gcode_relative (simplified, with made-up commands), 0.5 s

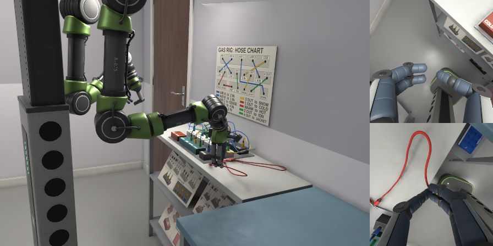R 438 -270 923, 1 -2 -100, -90 -43 0, 0, tips 0 -7 147, 12 3 147, -12 3 148. L 358 341 1058, 11 33 -94, 48 -84 -24, 16, tips 0 17 130, 12 -16 131, -12 -16 130. Base. Camera -262 -1037 1334, 55 80 -24, 83 -56 3

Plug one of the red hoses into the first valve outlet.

T1 G91 G1 X-36.2 Y-5.8 Z-47.6 A0.0 B0.0 C0.0 S0.3
